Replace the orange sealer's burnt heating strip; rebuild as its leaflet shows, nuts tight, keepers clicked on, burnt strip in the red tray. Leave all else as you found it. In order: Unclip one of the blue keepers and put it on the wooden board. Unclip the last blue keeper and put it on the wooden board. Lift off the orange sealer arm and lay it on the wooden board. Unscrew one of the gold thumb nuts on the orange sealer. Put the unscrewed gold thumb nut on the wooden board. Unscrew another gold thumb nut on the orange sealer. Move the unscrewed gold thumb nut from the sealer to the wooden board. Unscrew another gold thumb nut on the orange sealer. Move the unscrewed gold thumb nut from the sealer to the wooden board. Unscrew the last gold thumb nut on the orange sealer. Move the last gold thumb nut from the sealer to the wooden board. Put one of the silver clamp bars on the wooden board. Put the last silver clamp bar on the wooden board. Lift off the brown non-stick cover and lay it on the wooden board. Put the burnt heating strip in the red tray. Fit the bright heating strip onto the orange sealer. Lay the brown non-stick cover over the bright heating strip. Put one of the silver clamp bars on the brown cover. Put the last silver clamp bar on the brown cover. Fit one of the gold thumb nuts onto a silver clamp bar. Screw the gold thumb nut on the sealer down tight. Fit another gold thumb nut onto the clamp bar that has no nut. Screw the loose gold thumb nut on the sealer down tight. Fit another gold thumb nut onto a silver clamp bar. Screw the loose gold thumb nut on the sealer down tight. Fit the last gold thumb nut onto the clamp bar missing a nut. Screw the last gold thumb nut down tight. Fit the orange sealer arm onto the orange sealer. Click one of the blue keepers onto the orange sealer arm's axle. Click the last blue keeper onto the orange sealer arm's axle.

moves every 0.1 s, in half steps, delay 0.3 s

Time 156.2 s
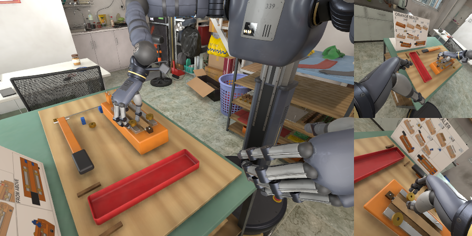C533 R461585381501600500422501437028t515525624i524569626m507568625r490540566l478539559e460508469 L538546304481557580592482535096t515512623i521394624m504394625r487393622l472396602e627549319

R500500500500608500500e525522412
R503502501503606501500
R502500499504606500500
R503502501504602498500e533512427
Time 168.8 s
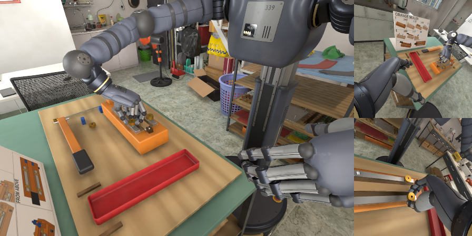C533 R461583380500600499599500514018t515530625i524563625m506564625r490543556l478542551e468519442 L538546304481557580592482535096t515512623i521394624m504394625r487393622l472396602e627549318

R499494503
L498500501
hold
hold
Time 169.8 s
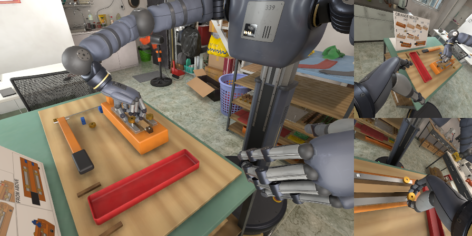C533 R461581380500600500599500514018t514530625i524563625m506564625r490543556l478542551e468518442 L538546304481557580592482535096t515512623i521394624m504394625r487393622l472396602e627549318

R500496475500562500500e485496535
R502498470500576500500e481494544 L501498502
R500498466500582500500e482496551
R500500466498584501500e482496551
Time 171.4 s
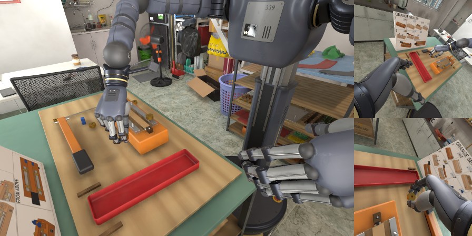C533 R461583356500600501483501401018t514530625i524563625m506564625r490543556l478542551e464501451 L538546304481557580592482535096t515512623i521394624m504394625r487393622l472396602e627548318

R497562470499572503500t502515495m500494498
R500552475498560501500
R501540486500540500500
R502530495501518502500
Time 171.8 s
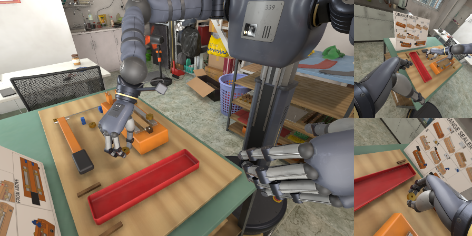C533 R461593350500600501440501420018t514530625i524563625m506564625r490543556l478542551e467515442 L538546304481557580592482535096t515512623i521394624m504394625r487393622l472396602e627548318

R500522500
R498512501t502513496i499493498
R500506500
hold
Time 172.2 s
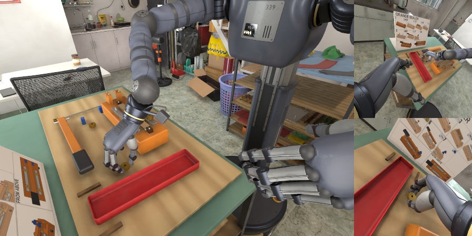C533 R461602347500600500422500437018t514531624i524563625m506565626r490543556l478542551e471521437 L538546304481557580592482535096t515512623i521394624m504394625r487393622l472396602e627548319

hold
hold
Rt501510498i499495499m500495499
Rt500503500i500499500m500499500
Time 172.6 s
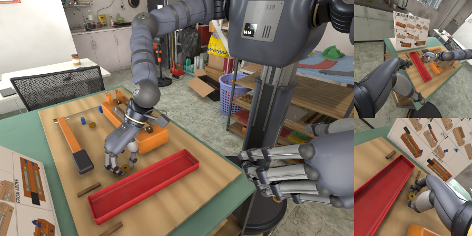C533 R461603347500600500422500437018t515530624i524563625m506565626r490543556l478542551e471522436 L538546304481557580592482535096t515512623i521394624m504394625r487393622l472396602e627548319

Rt500499500i500501500m500501500
Rt500498500i500502500m500502500
Rt500497500i500503500m500503500
Rt500496500i500505500m500504500
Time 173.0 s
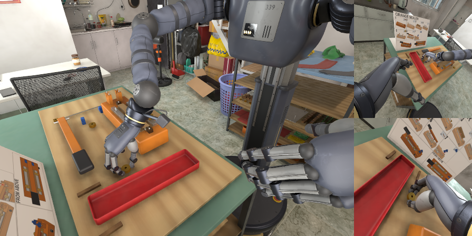C533 R461603347500600500422500437020t514529625i524564626m506566626r490543556l478542551e471522436 L538546304481557580592482535096t515512623i521394624m504394625r487393622l472396602e627548319

Rt501496500i500505500r500499502l500499501
Rr500498506l501498505
Rr500498504l501497505
Rr500498506l501498505
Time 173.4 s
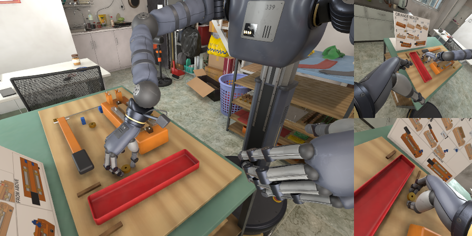C533 R461603347500600500422500437029t514525625i524569626m506570626r490543556l478542551e471522436 L538546304481557580592482535096t515512623i521394624m504394625r487393622l472396602e627548319

Rr500499505l500499504
Rl500501503
Rl501500502
R500492500r500500501l501500501
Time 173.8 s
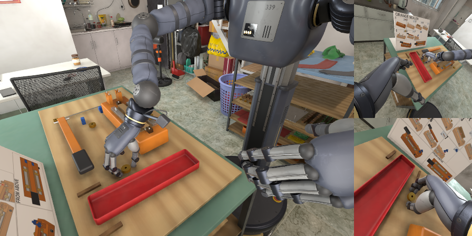C533 R461603347500600500422500437031t515524625i524570626m506570626r490540563l478539557e471522436 L538546304481557580592482535096t515512623i521394624m504394625r487393622l472396602e627548319

R499482503500502500500
R503464510500510500500e492474507
R507446521500522500500e489462506
R511430537500540500500
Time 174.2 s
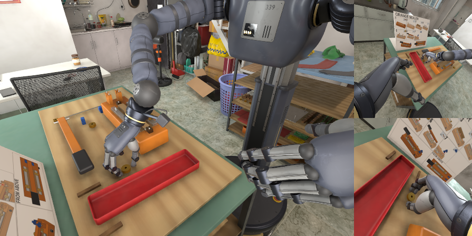C533 R461601347500600500422500438031t515524625i524570626m506570626r490540566l479539559e471521437 L538546304481557580592482535096t515512623i521394624m504394625r487393622l472396602e627548319

R516426555500558500500
R519430569502572499500
R523444576502582499500e498472501
R525468580502586499500
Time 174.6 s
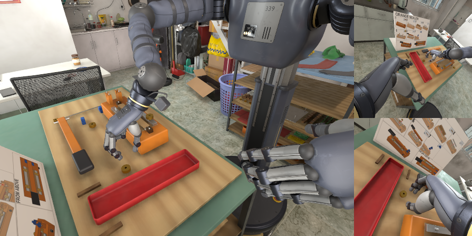C533 R463587355500600500407499463031t515524625i524570626m506570626r490540566l479539559e468513440 L538546304481557580592482535096t515512623i521394624m504394625r487393622l472396602e627549318

R524486582502588499500
R524496582502588499500e503496496
R523498581504584500500e502466492
R523496572504574500500e503454494 Le503498501
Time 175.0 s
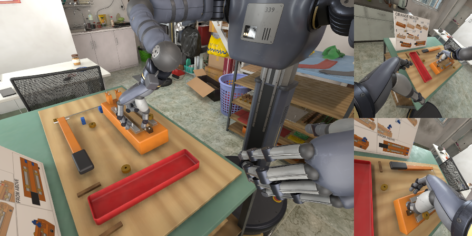C533 R469579372500600499403500526031t515524625i524570626m506570626r490540566l479539559e468511440 L538546304481557580592482535096t515512623i521394624m504394625r487393622l472396602e626549318

R520498558502562499500e502458499
R510498535502542499500e504466498
R503500519502522499500e502484499
R502500508e500496500
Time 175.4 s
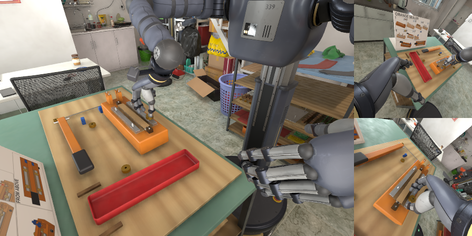C533 R473578388499600499432500573031t515524625i524570626m506570626r490540566l479539559e468503440 L538546304481557580592482535096t515512623i521394624m504394625r487393622l472396602e627548318

Re500500500
hold
hold
hold
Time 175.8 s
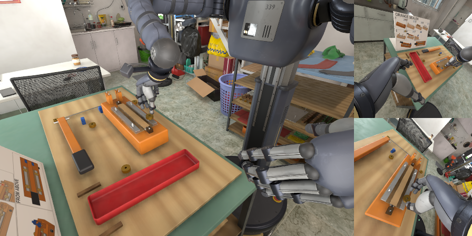C533 R474578391500600500439500580031t515524625i524570626m506570626r490540566l479539559e468501440 L538546304481557580592482535096t515512623i521394624m504394625r487393622l472396602e627548318

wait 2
R500504500i500499500
R500508500
R501516502
R501522502
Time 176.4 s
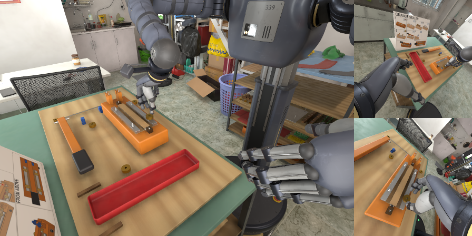C533 R474578390500600500439500579031t515524625i524570626m506570626r490540566l479539559e468501440 L538546304481557580592482535096t515512623i521394624m504394625r487393622l472396602e627548318

R501524502
R500522500
R500516500
R501510502
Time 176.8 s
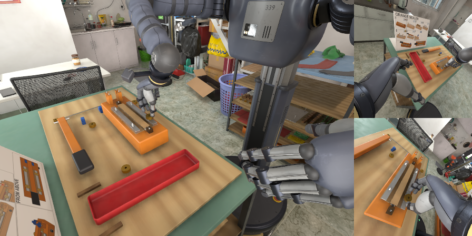C533 R474582391500600500439500580031t515524625i524570626m506570626r490540566l479539559e468503439 L538546304481557580592482535096t515512623i521394624m504394625r487393622l472396602e627548318

hold
hold
hold
Rt500506500i500494500m500494500
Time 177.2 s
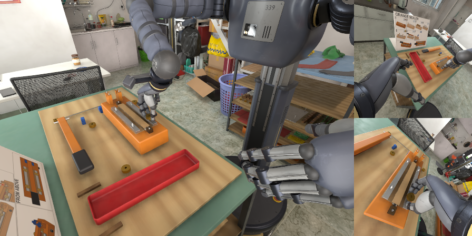C533 R474585391500600500439500579031t515524625i524570626m506570626r490540566l479539559e469505439 L538546304481557580592482535096t515512623i521394624m504394625r487393622l472396602e627548318

hold
R500500500500498500500t500506500i500494500m500494500
R500500500500494500500t500500499i500494499m500493499
R498500501500480500500i500498499m500493499
R498500501499462498500t500506498i499497499m500497498e495482512
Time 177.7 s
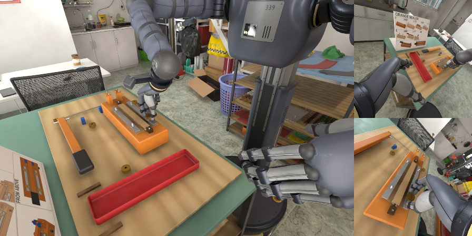C533 R474585391500600500439500579022t515527625i524565626m506565626r490540566l479539559e469505439 L538546304481557580592482535096t515512623i521394624m504394625r487393622l472396602e627548318

R500500500499434498500t500513497i499496499m500498498r500500498l500500498
R501500497498408501500r500500497e487468534
R499500498498398501500i499495499m500497499l501500497
R498498501500396500500t501512497i499493498m500495498r500500497e482464560
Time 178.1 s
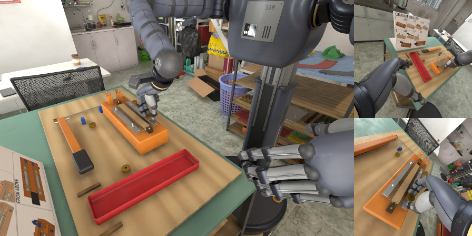C533 R474585391501600500423501564020t515527624i524563625m506562625r490540566l479539559e467502442 L538546304481557580592482535096t515512623i521394624m504394625r487393622l472396602e627548318

R500500500500394500500t502513497r500500497l501501497e479480575
R500500500500394500500t502514497i499493498m500495498e476502595
R500500500499394498500r500501497l500500498e476516615
R500500500499394498500l500500498e486526612
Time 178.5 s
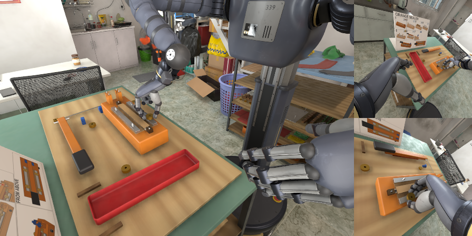C533 R474585391500600500400500490019t515529624i524563626m506562625r490540562l479539556e463495455 L538546304481557580592482535096t515512623i521394624m504394625r487393622l472396602e627548318

R500500500498394501500r500501497l500500498
R500500500497400499500
R502500499499432498500r500501498l500501499
R501500497499464498500e504470495
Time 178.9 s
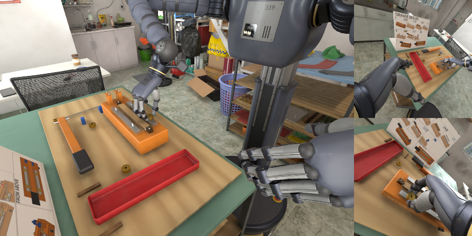C533 R474585391500600501439501421018t515529624i524563626m506562625r490541559l479540553e460498477 L538546304481557580592482535096t515512623i521394624m504394625r487393622l472396602e627549318

R502500499500476500500t500511497m500496498r500501499l500501499
R502500499500478500500t500512496m500495498r500501499l500501499
R502500499499480498500t500511497m500496499
R502500499500480500500t501510498i499494498
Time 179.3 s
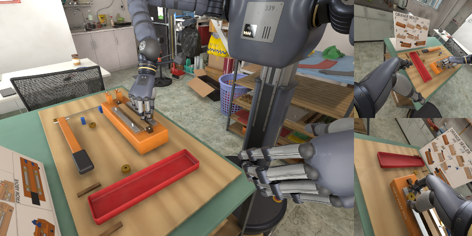C533 R474585391500600500481500402018t516529625i524563626m506562625r490542557l478541552e461491479 L538546304481557580592482535096t515512623i521394624m504394625r487393622l472396602e627548318

R500500500500480500500t501509498m500497499
R500500500500480500500t501510497m500496498e509472475
R501500502502480499500e504486486
R500500500500478500500e500498496
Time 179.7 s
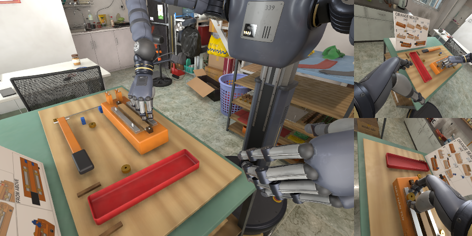C533 R474585391500600500497500400019t515529624i524563625m506562626r490543556l478542551e463484474 L538546304481557580592482535096t515512623i521394624m504394625r487393622l472396602e627548318

R500500500498478501500
R502500499500476500500e488542529
R500500500500474500500m500497499
R500500500500474500500
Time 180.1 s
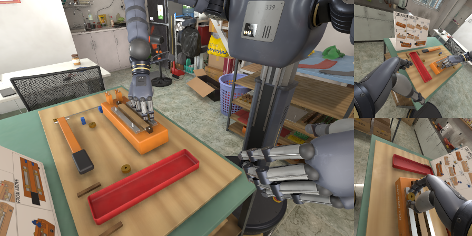C533 R474585391500600500513500401019t515528624i524563625m506562625r490543556l478542551e463484473 L538546304481557580592482535096t515512623i521394624m504394625r487393622l472396602e627548318

R500500500500474500500
R501500502500474500500
R501500502500474500500
R500500500500474500500
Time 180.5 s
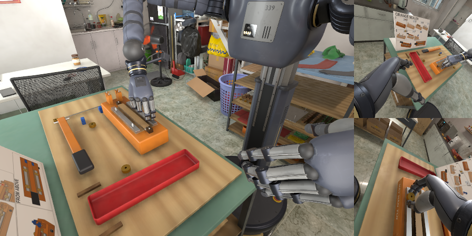C533 R474585391500600500531500405019t515529624i524563625m506562625r490543556l478542551e460496480 L538546304481557580592482535096t515512623i521394624m504394625r487393622l472396602e627548318

R500500500500456500500
R501500502500428500500
R500500500500408500500e499538444
R500500500500398500500
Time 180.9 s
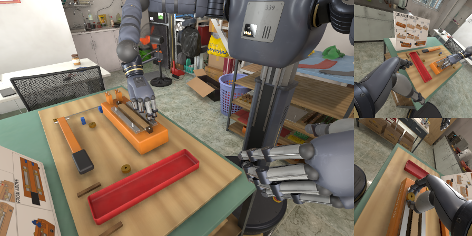C533 R474585391500600500551500414019t515529624i524563625m506562625r490543556l478542551e460504480 L538546304481557580592482535096t515512623i521394624m504394625r487393622l472396602e627548318

R501500502500394500500e509520411 L500500500
R501500502500394500500t500511498i499493498m500496499
R501500502500414500500t500510498e515506419
R500500500502456499500m500497499
